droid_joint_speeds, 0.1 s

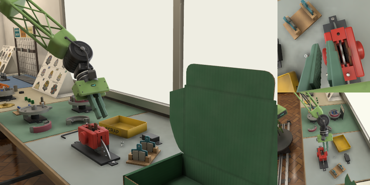R joints -3 41 90 -55 33 -91, 1034 -55 115, 46 -42 -78, -68 -74 -1, 11. Torso joints 538. Base. Camera 1285 -922 395, -15 97 -21, 99 15 -2

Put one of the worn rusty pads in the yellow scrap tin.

[0.03, 0.00, 0.13, -0.17, -0.09, 0.18, 0.90, 0.001, 0.000, 0.000, 0.00]
